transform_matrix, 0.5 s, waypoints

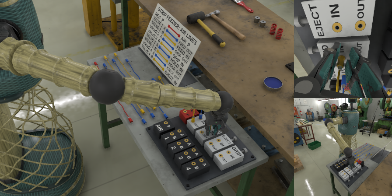R 895 -442 820, 2 28 -96, -100 8 1, 22. Base. Camera 431 -1490 2052, 12 72 -69, 99 -16 0
matrix: -0.079 -0.997 0.017 0.895 -0.958 0.080 0.276 -0.442 -0.277 0.005 -0.961 0.820; gripper: 0.022
base: 0.000 0.000 0.000

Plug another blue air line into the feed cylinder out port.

matrix: -0.079 -0.997 0.017 0.895 -0.959 0.081 0.272 -0.441 -0.272 0.005 -0.962 0.837
